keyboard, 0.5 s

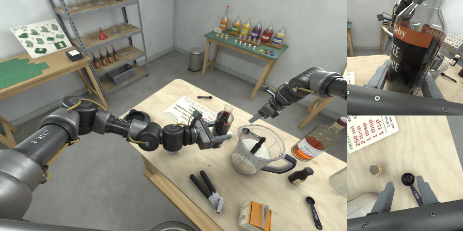R 406 580 490, -33 94 14, 72 15 67, 46. L 194 475 342, 94 17 28, 28 0 -96, 56. Base. Head 5 49. Camera 692, 0 75 66, 100 0 0

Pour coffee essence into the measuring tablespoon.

R> d30 f1 s30 i10 q13 j1 L> x8
